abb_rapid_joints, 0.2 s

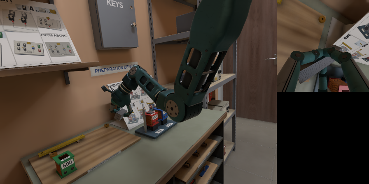R joints 20 20 98 36 -86 77, 607 -131 961, 58 -27 -77, -27 -95 14, 16, tips 0 -6 150, 5 3 152, -33 19 152. Torso joints 730. Base. Camera 30 383 1203, 63 -75 -20, -78 -62 -11
MoveAbsJ [19.8,20.0,98.3,36.2,-86.2,76.9], vmax, fine, tool0;
g_MoveTo 16.4;
Set_thumb [0.0,-6.2,150.3];
Set_index [4.9,2.8,152.5];
Set_middle [-32.6,18.8,152.0];
Set_torso [729.6];
Set_base [0.0,0.0,0.0];

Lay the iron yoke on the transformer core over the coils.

MoveAbsJ [25.7,24.0,96.0,38.8,-89.2,73.9], vmax, fine, tool0;
g_MoveTo 13.1;
Set_thumb [0.0,13.6,136.4];
Set_index [-25.7,-14.9,125.6];
Set_middle [-0.3,0.2,135.7];
